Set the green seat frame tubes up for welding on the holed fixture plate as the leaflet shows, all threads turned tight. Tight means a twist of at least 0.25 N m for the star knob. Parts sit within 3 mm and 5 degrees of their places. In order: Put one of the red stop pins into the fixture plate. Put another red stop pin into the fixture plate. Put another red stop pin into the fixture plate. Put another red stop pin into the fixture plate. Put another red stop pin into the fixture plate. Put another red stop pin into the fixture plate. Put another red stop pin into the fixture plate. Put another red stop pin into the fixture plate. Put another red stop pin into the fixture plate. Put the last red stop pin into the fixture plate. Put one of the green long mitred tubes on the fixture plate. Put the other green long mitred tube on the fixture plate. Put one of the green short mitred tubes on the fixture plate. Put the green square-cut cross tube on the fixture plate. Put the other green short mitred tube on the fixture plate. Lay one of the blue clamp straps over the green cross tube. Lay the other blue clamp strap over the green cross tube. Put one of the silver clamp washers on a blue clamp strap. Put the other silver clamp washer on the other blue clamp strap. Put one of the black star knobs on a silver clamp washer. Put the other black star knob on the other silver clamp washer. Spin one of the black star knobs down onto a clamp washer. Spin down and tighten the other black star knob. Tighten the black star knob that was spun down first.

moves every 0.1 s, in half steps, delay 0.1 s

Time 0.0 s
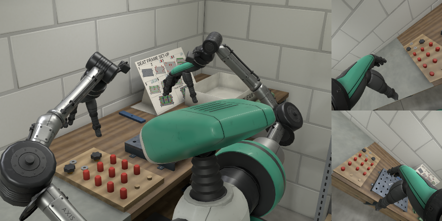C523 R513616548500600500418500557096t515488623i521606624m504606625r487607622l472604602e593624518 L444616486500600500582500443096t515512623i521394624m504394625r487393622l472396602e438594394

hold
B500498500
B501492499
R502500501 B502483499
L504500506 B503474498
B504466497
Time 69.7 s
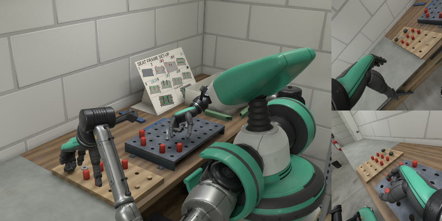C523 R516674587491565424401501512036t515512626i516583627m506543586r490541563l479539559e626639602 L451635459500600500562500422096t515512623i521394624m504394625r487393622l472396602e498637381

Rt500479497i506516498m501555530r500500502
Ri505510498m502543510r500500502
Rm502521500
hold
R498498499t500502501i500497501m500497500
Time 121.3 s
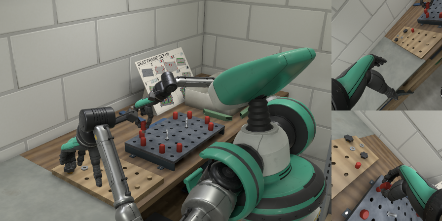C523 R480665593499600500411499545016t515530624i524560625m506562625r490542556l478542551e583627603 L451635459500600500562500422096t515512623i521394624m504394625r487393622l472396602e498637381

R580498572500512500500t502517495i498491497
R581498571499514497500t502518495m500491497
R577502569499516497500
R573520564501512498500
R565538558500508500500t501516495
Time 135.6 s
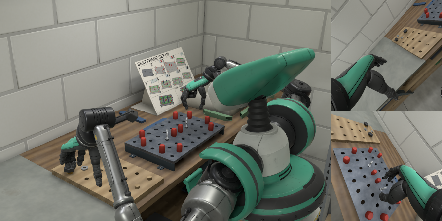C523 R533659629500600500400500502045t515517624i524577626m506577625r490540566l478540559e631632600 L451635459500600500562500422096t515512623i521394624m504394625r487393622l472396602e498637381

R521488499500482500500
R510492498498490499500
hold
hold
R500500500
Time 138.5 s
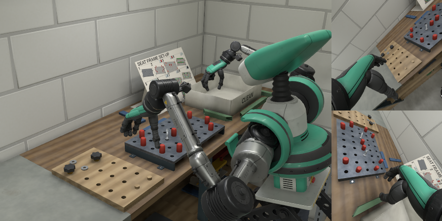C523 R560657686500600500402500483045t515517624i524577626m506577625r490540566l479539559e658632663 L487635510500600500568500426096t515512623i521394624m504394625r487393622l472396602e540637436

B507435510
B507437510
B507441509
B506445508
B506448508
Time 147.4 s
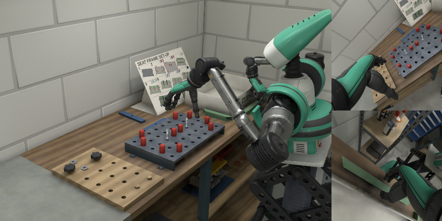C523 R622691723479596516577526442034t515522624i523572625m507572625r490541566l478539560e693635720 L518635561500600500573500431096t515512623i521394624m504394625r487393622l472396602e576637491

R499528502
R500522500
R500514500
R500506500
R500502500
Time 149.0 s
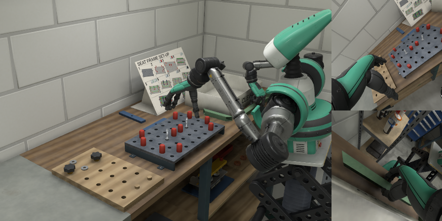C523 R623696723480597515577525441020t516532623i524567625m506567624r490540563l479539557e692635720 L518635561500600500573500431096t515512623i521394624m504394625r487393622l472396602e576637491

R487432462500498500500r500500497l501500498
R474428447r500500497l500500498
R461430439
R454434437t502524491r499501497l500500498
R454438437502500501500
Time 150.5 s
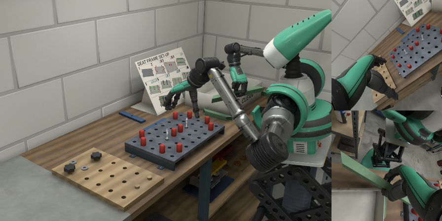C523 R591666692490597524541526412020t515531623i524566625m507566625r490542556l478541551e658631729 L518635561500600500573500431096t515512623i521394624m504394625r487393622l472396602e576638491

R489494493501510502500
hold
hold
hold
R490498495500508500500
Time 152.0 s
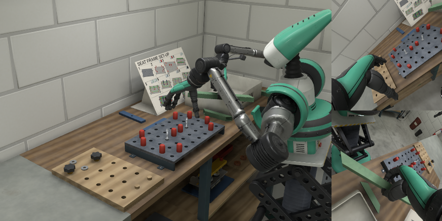C523 R568666682502598521479521404020t515531623i524566625m507566625r490542556l478541551e645630728 L518635561500600500573500431096t515512623i521394624m504394625r487393622l472396602e576637491

R456496478497538505500
R456496478497538505500
R456496478495536504500
R458496477495536504500
R458496477497538503500e479484492
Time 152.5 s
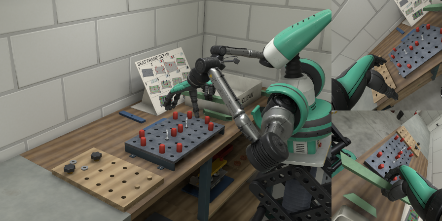C523 R556666676506599516447516417020t515531623i524566625m507566625r490542556l478541551e637629726 L518635561500600500573500431096t515512623i521394624m504394625r487393622l472396602e576637491

R458496477497538503500
R460496477497536503500
R459496475497536503500
R459496475497538503500
R458496473497538503500
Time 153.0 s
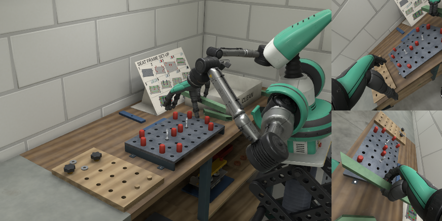C523 R544666669509599510421513440020t515531623i524566625m507566625r490542556l478541551e630626723 L518635561500600500573500431096t515512623i521394624m504394625r487393622l472396602e576637491

R456496471499538502500
R455496470501538502500
R455496468501536502500t503523491m498486493r500501500l500501500
R455496468501536502500e457478467
R455496468501538502500e455474461
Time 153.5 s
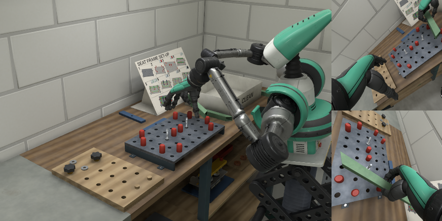C523 R531666661511599506405512470020t515531623i524566625m506566625r490543556l478541551e619623717 L518635561500600500573500431096t515512623i521394624m504394625r487393622l472396602e576637491

R456496465501538502500
R458496465501538502500
R458498465501538502500
R458498465501538502500
R458496465500538500500
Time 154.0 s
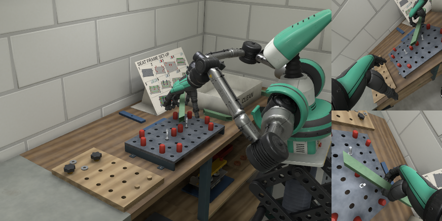C523 R519666652512599502401512506020t516531624i523566625m505565624r490543556l478542551e606618706 L518635561500600500573500431096t515512623i521394624m504394625r487393622l472396602e576637491

R458496465501538502500
R458496465501536502500t501524491m500487495
R461496466501536502500e462492430
R469496472500538500500e469490432
R475498478501538502500e472508442
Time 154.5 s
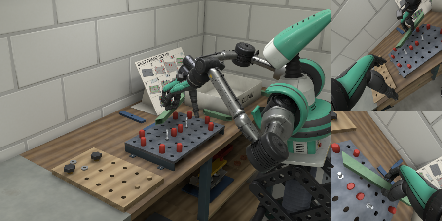C523 R508666643512599498409512540020t515531624i523566625m505566625r490543556l478542551e594616689 L518635561500600500573500431096t515512623i521394624m504394625r487393622l472396602e576637491

R477500480501534502500e476522449
R477508480500528500500e477520444
R475526478500516500500e481524449
R475544478e485540463
R483536486
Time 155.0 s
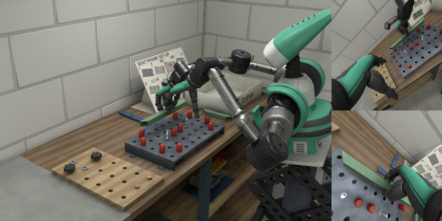C523 R501671637511599495421512561020t515531624i523566625m505566625r490543556l478542551e587621674 L518635561500600500573500431096t515512623i521394624m504394625r487393622l472396602e576637491

R495516497
R502502501501500502500
R502500501
hold
hold
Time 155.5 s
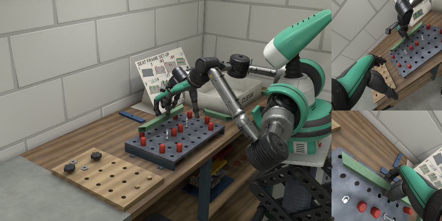C523 R499676636511599495421512561020t515531623i523566625m505566625r490543556l478542551e586625671 L518635561500600500573500431096t515512623i521394624m504394625r487393622l472396602e576637491

R501498498
R503500497
R503502497498498501500
R501504498
R502506499
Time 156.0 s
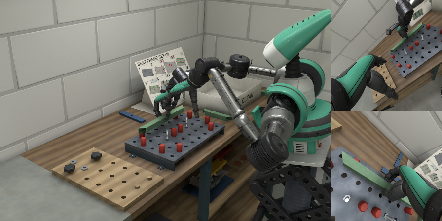C523 R499677636511599494421512560020t515531623i523566625m505566625r490543556l478542551e586626671 L518635561500600500573500431096t515512623i521394624m504394625r487393622l472396602e576637491

R502506499
R500506500
R502506499
R502506499t501523492i498485495
R500506500
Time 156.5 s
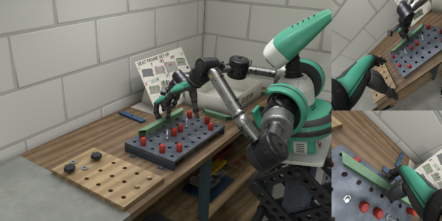C523 R499679635511599494421512560020t515531624i523566625m505566625r490543556l478542551e586627672 L518635561500600500573500431096t515512623i521394624m504394625r487393622l472396602e576637491

R500508500
R500508500
R501508502
R501506502
R501506502
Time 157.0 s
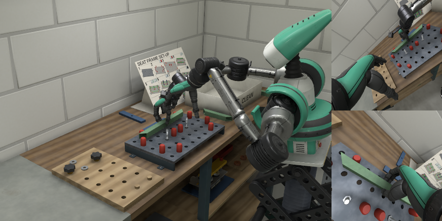C523 R499683636511599494421512560020t514530624i523565625m505565625r490543556l478542551e586629672 L518635561500600500573500431096t515512623i521394624m504394625r487393622l472396602e576637491

R500506500
R498506501
R500506500
R500508500
R501508502e501516504
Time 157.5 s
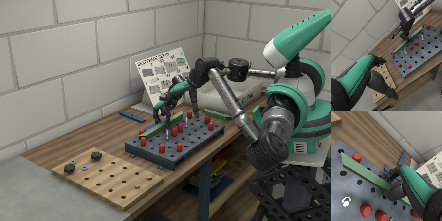C523 R499685636511599494421512560020t514530624i523565625m505565625r490543556l478542551e586630672 L518635561500600500573500431096t515512623i521394624m504394625r487393622l472396602e576637491

R502506499e501520504
R500502500e503510503
R500502500
R500496500
hold
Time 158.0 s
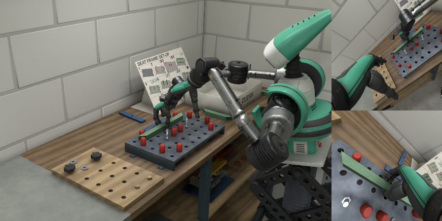C523 R499686636510599494421512560020t514530624i523565625m505565624r490543556l478542551e585633672 L518635561500600500573500431096t515512623i521394624m504394625r487393622l472396602e576637491

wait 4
R502498499t501515495i499492497m501493497
Rt500503500i500499500m500499500
R502496499t500499500i500501500m500501500
R500492500t500498500i500501500m499501500
R502472499t500498500i500502500m500502500
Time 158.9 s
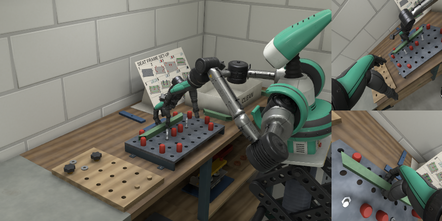C523 R499686636510599494421512560022t514529624i523566625m506566625r490543556l478542551e585633672 L518635561500600500573500431096t515512623i521394624m504394625r487393622l472396602e576638491

R505448503t500498500i500502500m500502500
R513426515t500495500i500505500m500505500r500499502l500499502
R526414532t501495500i500504500m500503500r500497504
R543430554498506501500m501503500r500497505l501498506
R557458573498514501500i501501500r500499506l501499503e534474584
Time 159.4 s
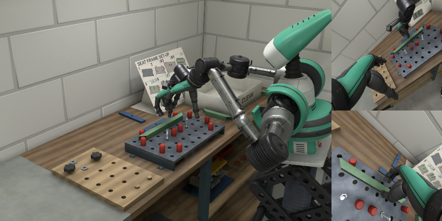C523 R502671639510599494421512560032t514524624i523571625m505571625r490542558l478541552e587626676 L518635561500600500573500431096t515512623i521394624m504394625r487393622l472396602e576638491

R565480585498516499500r500500504
R569492590499516498500r500501503l501499503
R569498590499514498500r500500502
R569498590499514498500r500500502
R571498589499514496500l500500502e566498574
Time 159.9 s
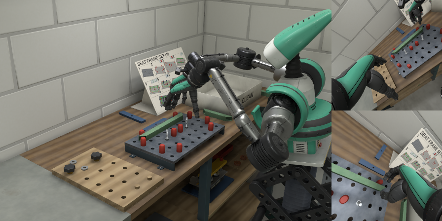C523 R519665660508599492429512570035t515522624i524572625m506572625r490541564l479539558e600624700 L518635561500600500573500431096t515512623i521394624m504394625r487393622l472396602e576637491

R571498589497514497500
R571498589498514499500
R571498589499516498500
R570498588499516498500
R568498588499514498500e584502544
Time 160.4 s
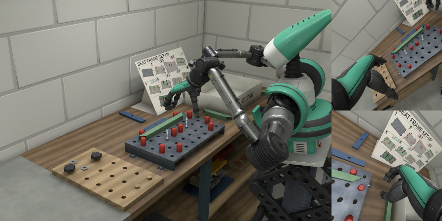C523 R538664684507599489439513578035t515522624i524572625m506572625r490540566l479539560e620625718 L518635561500600500573500431096t515512623i521394624m504394625r487393622l472396602e576637491

R570498588499516498500
R570498588498520499500
R570500588497526497500
R570500588497532497500
R570498586496536499500
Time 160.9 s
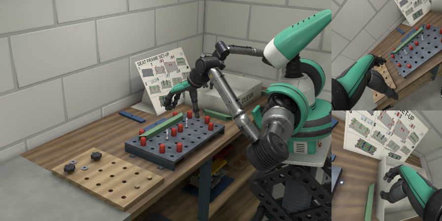C523 R558663708506599486455515588035t515522624i524572625m506572625r490540566l479539560e643628727 L518635561500600500573500431096t515512623i521394624m504394625r487393622l472396602e576637491

R566498580496534499500e569500506
R540498551498520499500e540500502
R513498517e513498500
R500500500e500498500
R498500499502500499500
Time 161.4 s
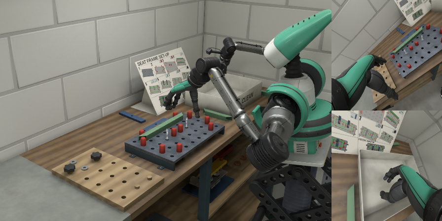C523 R571663724503598482475518595035t515522624i524572625m506572625r490540566l479539560e657629729 L519635561500600500573500431096t515512623i521394624m504394625r487393622l472396602e576637491

R499500498
hold
R506498507500502500500
R530500537498514501500
R556500569496528499500
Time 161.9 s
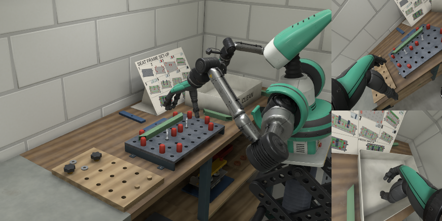C523 R571663724503598483476517595035t515522624i524572625m506572625r490540566l479539560e657629729 L518635561500600500573500431096t515512623i521394624m504394625r487393622l472396602e576637491

R571500585496536499500
R572500587496538499500
R569502584498538499500
R565500579498536499500
R559500570496536499500
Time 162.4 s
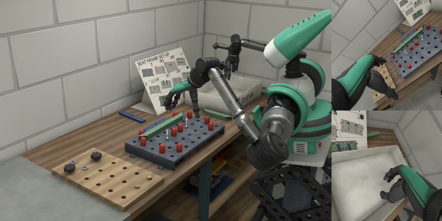C523 R589663745497598479507521597035t515522624i524572625m506572625r490540566l479539560e672631728 L518635561500600500573500431096t515512623i521394624m504394625r487393622l472396602e576637491

R556500567496536499500
R559502570498532499500
R564502575500528500500
R568502580500522500500
R571502583502518499500
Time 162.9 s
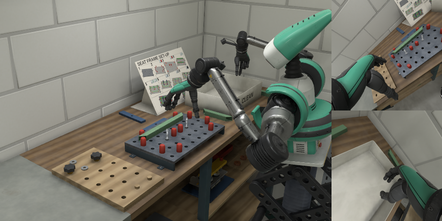C523 R605664764491597478536524590035t515522624i524572625m506572625r490540566l479539560e679632726 L518635561500600500573500431096t515512623i521394624m504394625r487393622l472396602e576638491

R571502583502518499500
R571504583500520500500
R571506583500522500500
R567516578502524499500
R549546560502518499500
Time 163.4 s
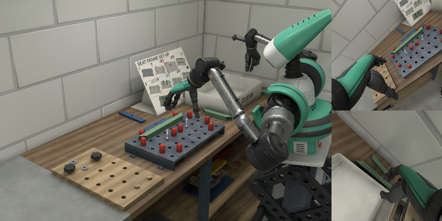C523 R625665787487597479553524581035t515522624i524572625m506572625r490540566l479539560e683633724 L518635561500600500573500431096t515512623i521394624m504394625r487393622l472396602e576638491

R530578539502508499500
R513590515
R500584500
R496554495
R499526496
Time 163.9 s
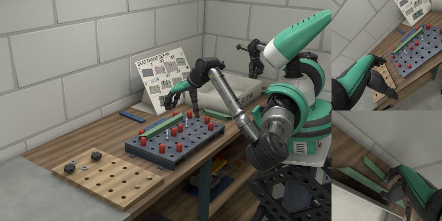C523 R633683796485597481559524577035t515522624i524572625m506572625r490540566l479539560e685635723 L518635561500600500573500431096t515512623i521394624m504394625r487393622l472396602e576638491

R499510498
hold
R500502500
hold
hold
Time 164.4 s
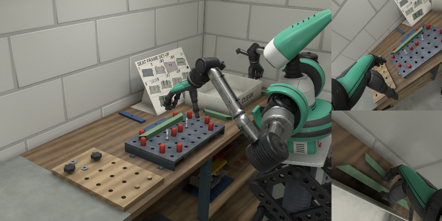C523 R633687795485597482559524577035t515522624i524572625m506572625r490540566l479539560e686635723 L518635561500600500573500431096t515512623i521394624m504394625r487393622l472396602e576637491

hold
R498508492500502500500
R496518487498502501500
R494524487
R495526491
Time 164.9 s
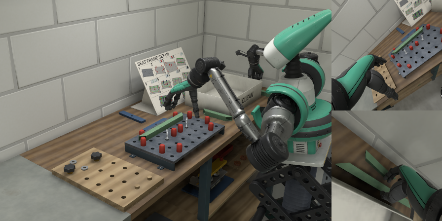C523 R632690793485597481560524576035t515522624i524572625m506572625r490540566l479539560e686635723 L518635561500600500573500431096t515512623i521394624m504394625r487393622l472396602e576637491

R497522497
R500516500498500501500
R504510505
R507510510
R508510512m500503501
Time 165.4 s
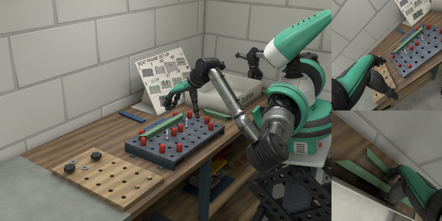C523 R632693793485597481560524576033t515522624i524572625m506569624r490540566l479539560e686636723 L518635561500600500573500431096t515512623i521394624m504394625r487393622l472396602e576637491

R507508510m500506502
R500510500m500508503
R495512491m500509503
R495518489m501510503
R496524493
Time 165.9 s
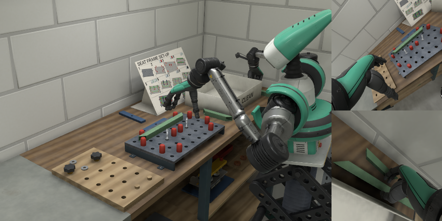C523 R632693793485597482560524577034t515522624i524572625m506570624r490540566l479539560e686636723 L518635561500600500573500431096t515512623i521394624m504394625r487393622l472396602e576637491

R496528495m500507503
R499532498
R500532500
Rm500509503
Rm500511503
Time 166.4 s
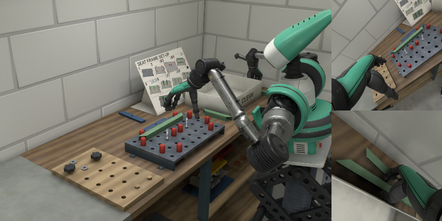C523 R631694792486598483560522577032t515522624i524572625m506567624r490540566l479539560e686636723 L518635560500600501573500431096t515512623i521394624m504394625r487393622l472396602e576637491

Rm500514504
Rm500515504
R505526503m500516504
R505514503m500517504
R505502503m500518504
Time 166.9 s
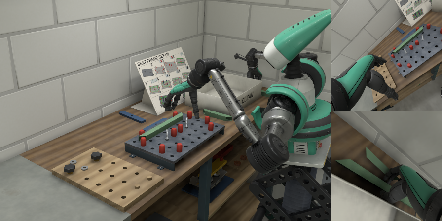C523 R631694792486598483560522577032t515522624i524572625m506567625r490540566l479539560e685636723 L518635560500600501573500431096t515512623i521394624m504394625r487393622l472396602e576638491

R505498503m500516503
R503500503
R508500506m500507500
R510502512m500503500
R513502517m500499499
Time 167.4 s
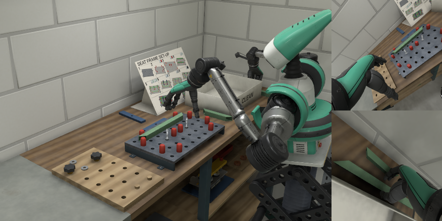C523 R632693793485597481560524576040t515522624i524572625m506582628r490540566l479539560e686636723 L518635561500600500573500431096t515512623i521394624m504394625r487393622l472396602e576638491

R512502517m500497499
R512502517m500497499
R510502514m500497499
R507502508m500497500
Rm501498500
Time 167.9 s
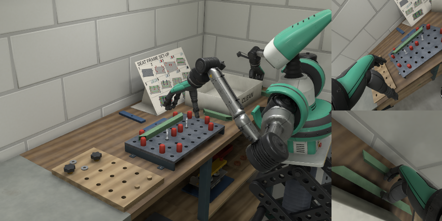C523 R635693797485597480560525576036t515522624i524572625m506575626r490540566l479539560e685636724 L518635561500600500573500431096t515512623i521394624m504394625r487393622l472396602e576637491

Rm501498500
hold
Rm500498500
R496498493
R492494486500502500500
R486496481
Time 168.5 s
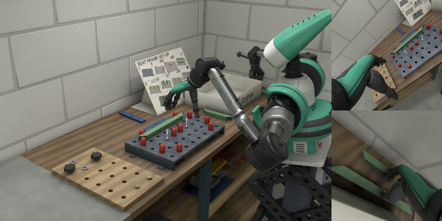C523 R634693796485597480560525576035t515522624i524572625m507572626r490540566l479539560e685636723 L518635561500600500573500431096t515512623i521394624m504394625r487393622l472396602e576637491

R485500479
R489508484
R493514492
R496518495
R499518498
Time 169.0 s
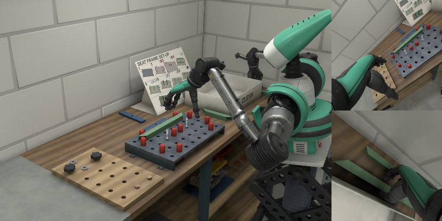C523 R631694793485597480560525576035t515522624i524572625m507572626r490540566l479539560e686636723 L518635561500600500573500431096t515512623i521394624m504394625r487393622l472396602e576637491

R500516500
R500510500
R500504500
hold
hold
R500500500502498499500t500505500i500495500m500493499
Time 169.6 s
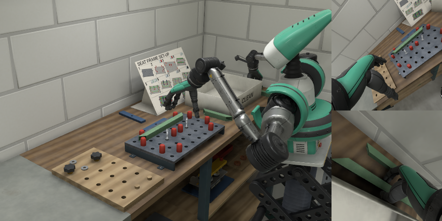C523 R631697792485597480560525576035t515522624i524572625m507572626r490540566l479539560e686636723 L518635561500600500573500431096t515512623i521394624m504394625r487393622l472396602e576637491

R502500499t500511500i500490500m500489499
Rt500503500i500497500m500499499
Rt501507498i499499499m500499499r500500499l500500499
Rt501517495i499496498m499494497r500500497l500500497
R501498502t503527490i498490496m499488495l501500497
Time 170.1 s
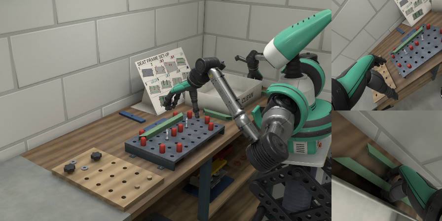C523 R632697792485597481560524576024t515527624i524566625m507566624r490540565l479539559e686636723 L518635561500600500573500431096t515512623i521394624m504394625r487393622l472396602e576637491

R503486503i499489497r500500497
R504470505t503525491i498487497m499486495r500500497l501501497
R504440507t502524491i499486496
R506410507r499500497
R505392503r499500497l500500498
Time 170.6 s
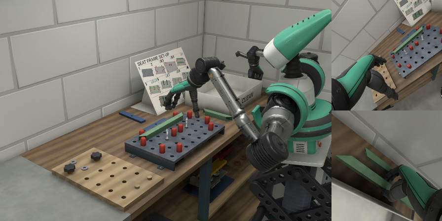C523 R632689794485597481560524576020t516531623i523566625m506565625r491540561l479540555e686635723 L518635562500600500573500431096t515512623i521394624m504394625r487393622l472396602e576638491

R499390496
R490398480500494500500r500501497l500500498
R480412460498488501500
R464444436500480500500
R455476420500476500500m500486494r500501499l500501499
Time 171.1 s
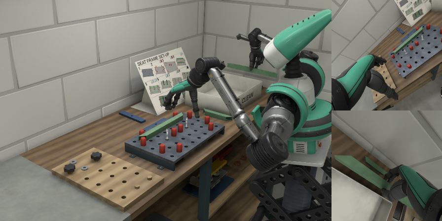C523 R629663788486597480555525580020t516531623i524566625m506565625r490541557l479540552e685633724 L518635562500600500573500431096t515512623i521394624m504394625r487393622l472396602e576637491

R461494426500480500500
R471500446500484500500
R483500472r500502499l500501499
R495500491
R499498498498500501500
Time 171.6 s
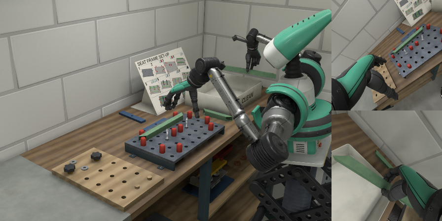C523 R621662774489597479543524587020t516531623i524566625m506565625r490543556l478541551e688633722 L518635561500600500573500431096t515512623i521394624m504394625r487393622l472396602e576637491

hold
R499496496500498500500t501523491
R490496480500492500500
R480498460500484500500
R469498438502474499500
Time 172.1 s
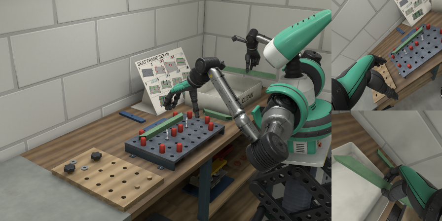C523 R620662771490597478540524589020t515531623i524566625m506565625r490543556l478542551e688633722 L518635561500600500573500431096t515512623i521394624m504394625r487393622l472396602e576637491

R460496422502466499500
R456496415502462499500
R456496415500462500500
R456498415500462500500
R456498415502464501500
